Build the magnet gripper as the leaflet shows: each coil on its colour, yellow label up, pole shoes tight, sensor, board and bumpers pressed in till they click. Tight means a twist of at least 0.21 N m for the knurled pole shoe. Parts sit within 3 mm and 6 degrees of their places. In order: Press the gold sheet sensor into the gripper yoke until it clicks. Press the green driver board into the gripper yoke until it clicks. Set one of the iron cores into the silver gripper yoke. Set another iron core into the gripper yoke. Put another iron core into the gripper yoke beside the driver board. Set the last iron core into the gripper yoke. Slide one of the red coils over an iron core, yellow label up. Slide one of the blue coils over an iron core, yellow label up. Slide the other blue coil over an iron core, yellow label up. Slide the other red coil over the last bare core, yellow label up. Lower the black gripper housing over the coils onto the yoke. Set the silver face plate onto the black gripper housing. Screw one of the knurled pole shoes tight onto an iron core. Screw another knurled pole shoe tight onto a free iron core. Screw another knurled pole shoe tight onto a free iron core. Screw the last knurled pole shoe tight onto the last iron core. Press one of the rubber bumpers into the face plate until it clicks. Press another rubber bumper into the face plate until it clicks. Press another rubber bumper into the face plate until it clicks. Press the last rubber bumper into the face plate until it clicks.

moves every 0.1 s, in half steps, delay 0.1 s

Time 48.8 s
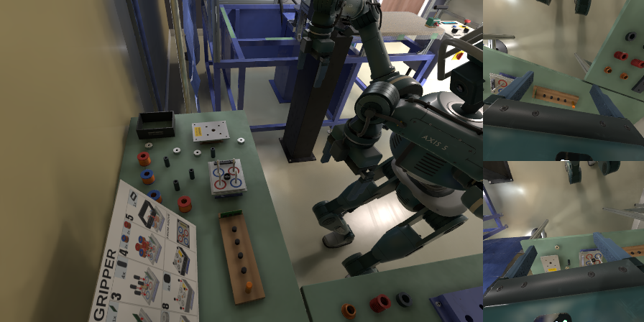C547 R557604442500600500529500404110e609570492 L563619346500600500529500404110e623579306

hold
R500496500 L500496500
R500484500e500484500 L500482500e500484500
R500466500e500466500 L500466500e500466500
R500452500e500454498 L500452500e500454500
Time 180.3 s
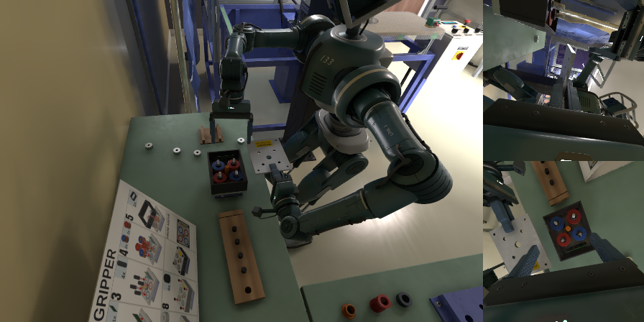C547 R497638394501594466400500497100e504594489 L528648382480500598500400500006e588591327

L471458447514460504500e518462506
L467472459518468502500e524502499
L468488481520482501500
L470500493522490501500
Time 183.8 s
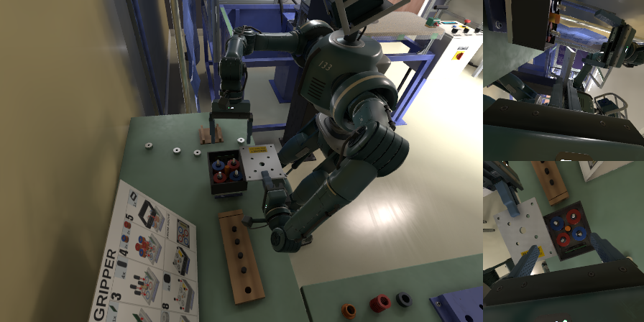C547 R497638394501594466400500497100e504596488 L522648375482500598500400500006e565583335

Re504518496 Le516508506
Re506520496 Le516510506
Re506522494 Le516510508
Re508520494 Le514510508
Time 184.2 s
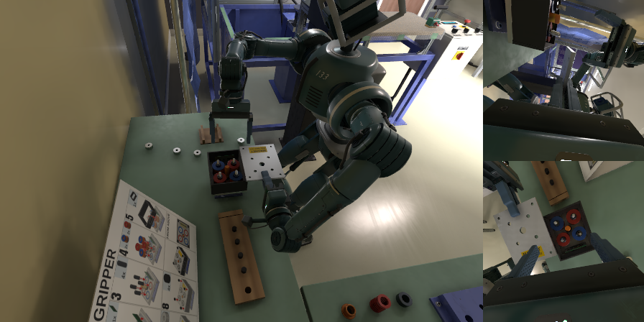C547 R497638394501594466400500497100e505601487 L522648375482500598500400500006e569585337

Re508520494 L498498502e514512510
Re508520494 L498498502e514514510
Re508520494 Le516514510
Re510520494 Le514514510
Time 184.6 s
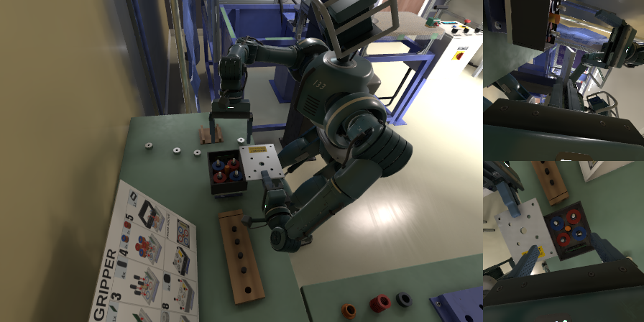C547 R497638394501594466400500497100e507604486 L521648375482500598500400500006e571587338

Re510520492 Le514514512
Re510520492 L500500500e512514512
Re508516494 Le512514508
R500500500e506512496 Le510510506
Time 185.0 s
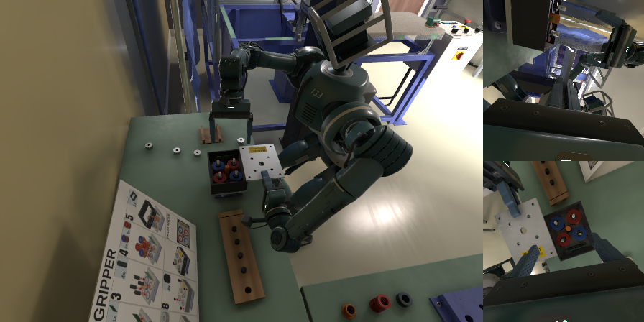C547 R497638394501594466400500497100e509608485 L522648375482500598500400500006e574590341

Re504508498 Le506508504
L500500500
Re502504500 Le502504502
hold
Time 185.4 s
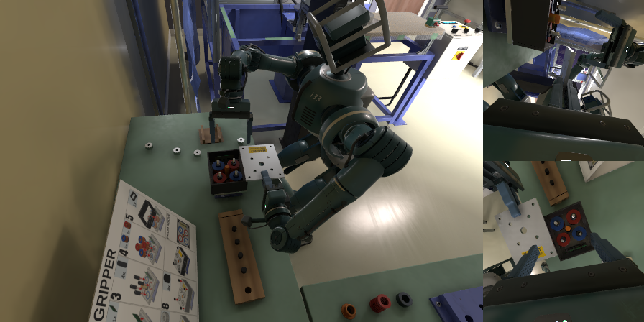C547 R497638394501594466400500497100e510610484 L522648375482500598500400500006e575591342

hold
hold
hold
L484502502e502514490
L464504505e498528482
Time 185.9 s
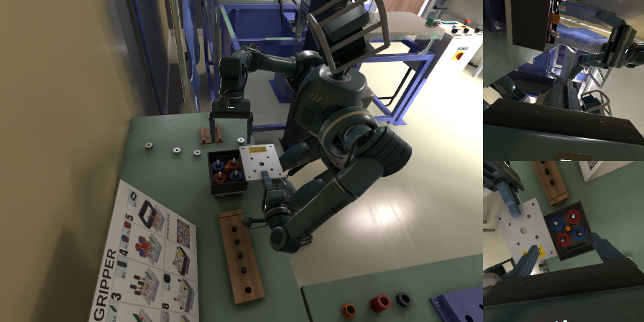C547 R497638394501594466400500497100e510610484 L521648375482500598500400500006e575592342

L440508504e476534485
L424510506e452532497
L416512508502500498500e438532506
L418512510e438532510
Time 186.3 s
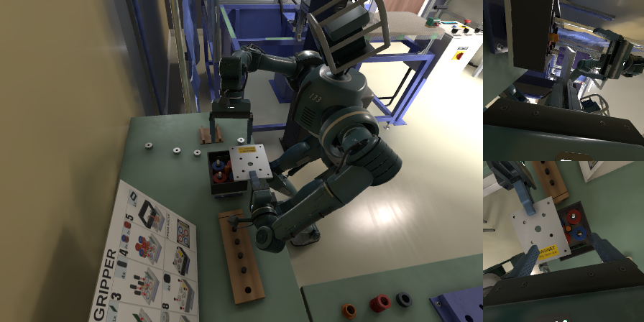C547 R497638394501594466400500497100e510610484 L511650376482500598500400500006e570598340

L432510508e456532505
L452506505e476528497
L474502501e492518496
Le500506498
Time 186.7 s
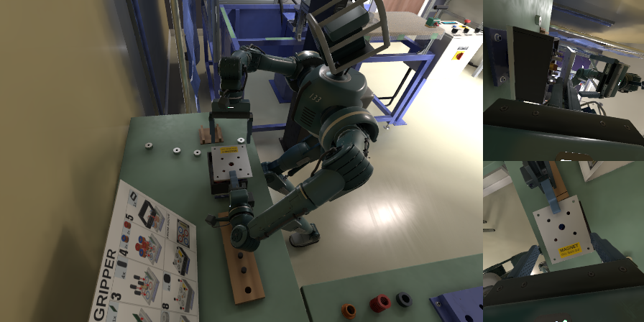C547 R497638394501594466400500497100e510610484 L496652377483500599499400500006e560604341

hold
hold
hold
L500498502502498502500
L496500506502496504500
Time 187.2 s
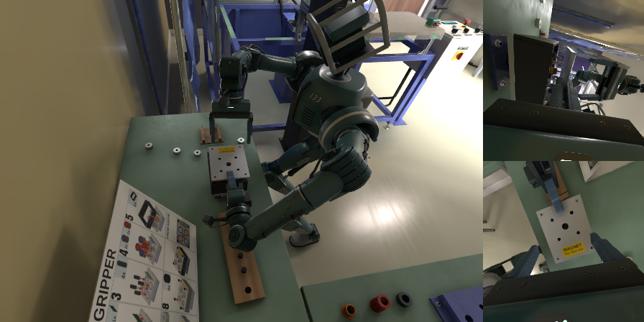C547 R497638394501594466400500497100e510610484 L495652378482500598500400500006e560605341

L494502508502494506500
L494504508504496504500
L498504504
L500506500
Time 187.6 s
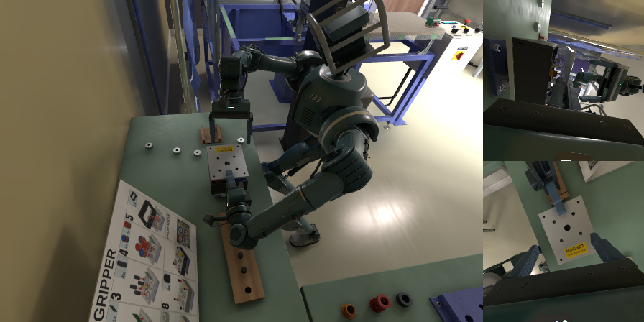C547 R497638394501594466400500497100e510610484 L494653379479499598502400499006e560605341

L500508500
L500510500
L500510500
L500510500
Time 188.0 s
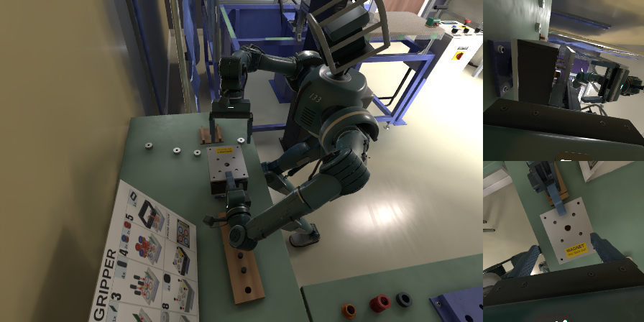C547 R497638394501594466400500497100e510610484 L494655379479498598502400499006e559606340

L500510500
L500508500
L500500500
hold
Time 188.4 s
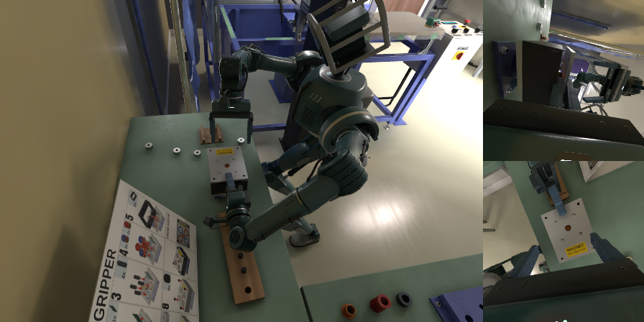C547 R497638394501594466400500497100e510610484 L494656379479498598503400498006e559607340

hold
hold
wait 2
L500498500500498500510
L500496500500498500507
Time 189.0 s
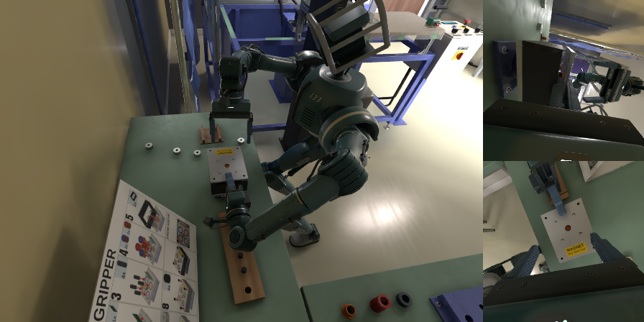C547 R497638394501594466400500497100e510610484 L494656379479498598502400499006e559607340

hold
L500502498
L500500492
L502500484
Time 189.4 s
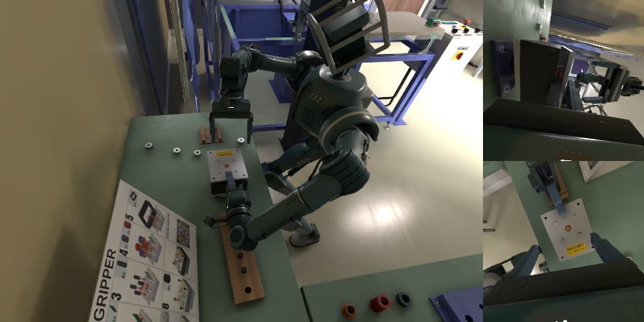C547 R497638395501594466400500497100e510610484 L494655379479498598502400499013e559607340

L505500478
L507502474
L507502470
L507500468
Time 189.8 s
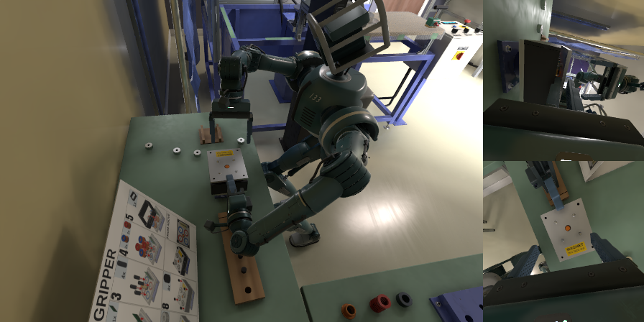C547 R497638395501594466400500497100e510610484 L495655374479498598502400499013e560608339

L507498466
L507494466
L507488470
L505484476
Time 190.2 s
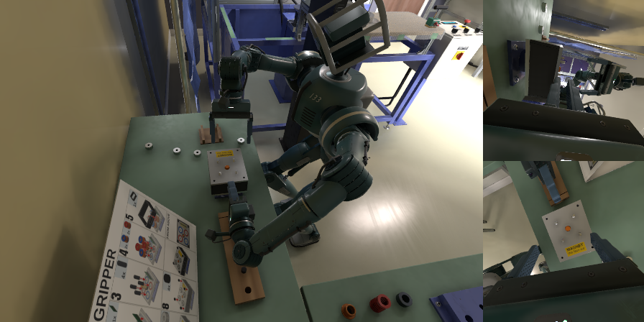C547 R497638394501594466400500497100e510610484 L496654368478498598502400499013e561609338

L502488486
hold
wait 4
L500500502
hold
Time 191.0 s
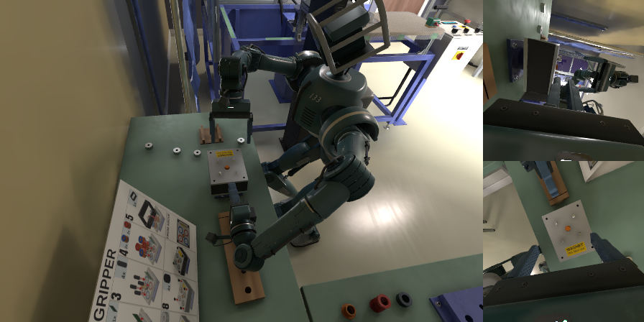C547 R497638394501594466400500497100e510610484 L497653365479498598503400499013e562609338

hold
hold
L500494486500494500500
L505486468500486500500
L515474446498472500500
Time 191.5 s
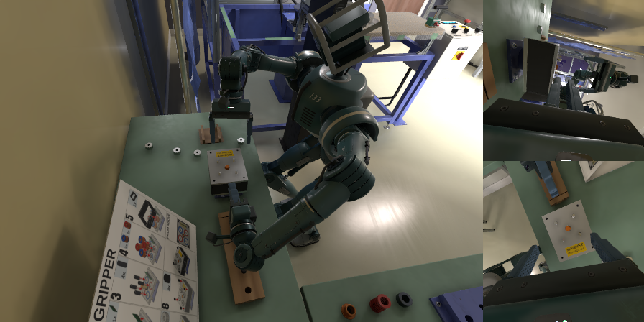C547 R497638394501594466400500497100e510610484 L497652364476498597503400499013e565608337

L528466437498464500500
L549470447500460500500e594454494
L569478466500460500500e594440510
L584484482500456500500e595428526
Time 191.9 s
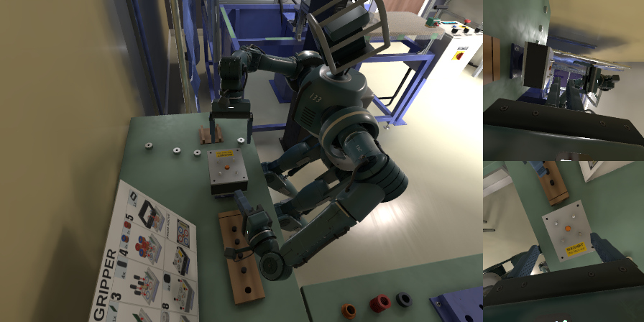C547 R497638394501594466400500497100e510610484 L505646352452499587502400500013e584599336

L592488492500454500500e597430538
L596492498500454500500e593434546
L592492500498458500500
L576494502498466500500
